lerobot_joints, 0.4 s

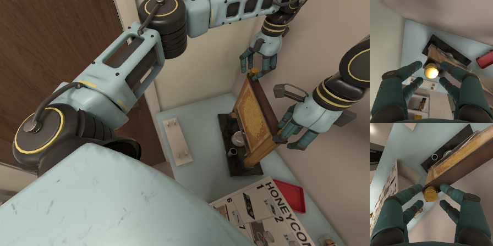R joints 99 25 -85 102 100 -96 71, 423 -37 1180, 0 0 -100, 99 11 0, 32, tips 19 -24 131, 19 24 131, -19 25 131, -19 -25 131. L joints 101 18 -95 53 -81 95 -70, 604 146 1180, 0 0 -100, -26 -97 0, 33, tips 18 25 131, 19 -25 131, -19 -24 131, -19 24 131. Torso joints 832. Base. Camera 109 46 1519, 42 36 -84, 65 -76 0
{"right_j1.pos": 98.9, "right_j2.pos": 25.1, "right_j3.pos": -85.4, "right_j4.pos": 101.7, "right_j5.pos": 99.8, "right_j6.pos": -96.3, "right_j7.pos": 71.1, "right_grip.pos": 29, "right_thumb_x.pos": 18.5, "right_thumb_y.pos": -24.3, "right_thumb_z.pos": 131.3, "right_index_x.pos": 18.6, "right_index_y.pos": 24.4, "right_index_z.pos": 131.1, "right_middle_x.pos": -18.6, "right_middle_y.pos": 24.7, "right_middle_z.pos": 131.1, "right_ring_x.pos": -18.6, "right_ring_y.pos": -24.5, "right_ring_z.pos": 131.2, "left_j1.pos": 101.1, "left_j2.pos": 18.4, "left_j3.pos": -94.6, "left_j4.pos": 53.4, "left_j5.pos": -81.3, "left_j6.pos": 95.0, "left_j7.pos": -69.9, "left_grip.pos": 30, "left_thumb_x.pos": 18.3, "left_thumb_y.pos": 24.6, "left_thumb_z.pos": 131.2, "left_index_x.pos": 18.6, "left_index_y.pos": -24.9, "left_index_z.pos": 131.0, "left_middle_x.pos": -18.6, "left_middle_y.pos": -24.5, "left_middle_z.pos": 131.0, "left_ring_x.pos": -18.6, "left_ring_y.pos": 24.3, "left_ring_z.pos": 131.0, "t1.pos": 831.9, "forward.pos": 0.0, "left.pos": 0.0, "turn_left.pos": 0.0}

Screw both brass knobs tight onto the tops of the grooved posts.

{"right_j1.pos": 98.6, "right_j2.pos": 27.6, "right_j3.pos": -85.1, "right_j4.pos": 103.0, "right_j5.pos": 99.7, "right_j6.pos": -96.8, "right_j7.pos": 68.7, "right_grip.pos": 29, "right_thumb_x.pos": 18.5, "right_thumb_y.pos": -23.7, "right_thumb_z.pos": 131.1, "right_index_x.pos": 18.6, "right_index_y.pos": 25.1, "right_index_z.pos": 131.0, "right_middle_x.pos": -18.6, "right_middle_y.pos": 24.8, "right_middle_z.pos": 131.0, "right_ring_x.pos": -18.6, "right_ring_y.pos": -25.1, "right_ring_z.pos": 130.8, "left_j1.pos": 101.4, "left_j2.pos": 21.8, "left_j3.pos": -94.4, "left_j4.pos": 59.6, "left_j5.pos": -81.0, "left_j6.pos": 95.0, "left_j7.pos": -66.2, "left_grip.pos": 30, "left_thumb_x.pos": 18.4, "left_thumb_y.pos": 25.3, "left_thumb_z.pos": 131.1, "left_index_x.pos": 18.6, "left_index_y.pos": -25.3, "left_index_z.pos": 131.1, "left_middle_x.pos": -18.6, "left_middle_y.pos": -24.3, "left_middle_z.pos": 131.0, "left_ring_x.pos": -18.6, "left_ring_y.pos": 23.9, "left_ring_z.pos": 131.2, "t1.pos": 831.9, "forward.pos": -0.1, "left.pos": 0.1, "turn_left.pos": 0.0}
